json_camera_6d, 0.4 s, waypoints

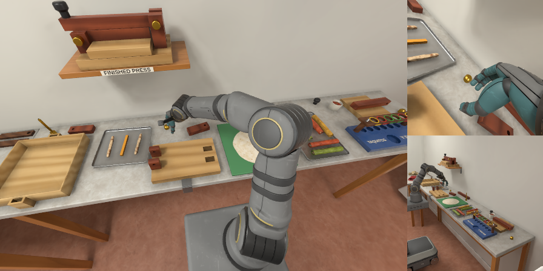R -145 -35 712, -16 69 71, -39 -70 59, 38, tips 13 14 104, 18 64 105, 4 64 105. Base. Head -10 50. Camera 630, 0 -64 -77
{"arm": {"position": [-0.145, -0.035, 0.712], "rotation": [-0.905, 0.181, -0.384, -0.393, -0.701, 0.595], "gripper": 0.038, "thumb": [0.013, 0.014, 0.104], "index": [0.018, 0.064, 0.105], "middle": [0.004, 0.064, 0.105]}, "base": [0.000, 0.000, 0.000], "head": [-0.173, 0.872]}

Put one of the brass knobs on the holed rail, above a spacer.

{"arm": {"position": [-0.190, -0.076, 0.785], "rotation": [-0.688, 0.541, -0.483, -0.725, -0.527, 0.443], "gripper": 0.038, "thumb": [0.013, 0.014, 0.104], "index": [0.018, 0.064, 0.105], "middle": [0.004, 0.064, 0.105]}, "base": [0.000, 0.000, 0.000], "head": [-0.171, 0.872]}
